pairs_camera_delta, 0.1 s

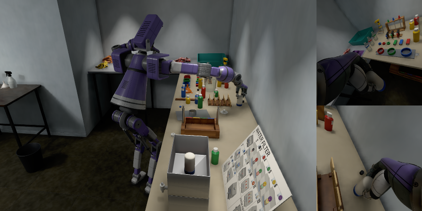R 667 -74 1805, 5 90 44, 86 -26 45, 39, tips 15 20 124, 24 74 126, 6 74 126, -10 40 66. L -19 -466 2242, 4 90 43, -74 32 -59, 34, tips 15 -21 124, 24 -71 125, 6 -71 125, -10 -43 56. Base. Camera 818, -4 -90 -43

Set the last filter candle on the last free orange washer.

R: position x=+0 y=+0 z=+0 grip=-16 thumb thumb_x=+1 thumb_y=+6 thumb_z=-1 index index_x=+0 index_y=-3 index_z=-1 middle middle_x=+0 middle_y=-3 middle_z=-1 ring ring_x=+0 ring_y=+0 ring_z=+0 | L: position x=+5 y=-23 z=-47 rotation rx=+0.2 ry=+3.5 rz=+1.6 grip=-15 thumb thumb_x=+2 thumb_y=-26 thumb_z=-7 index index_x=-1 index_y=+13 index_z=-3 middle middle_x=+0 middle_y=+11 middle_z=-3 ring ring_x=+0 ring_y=+0 ring_z=+0
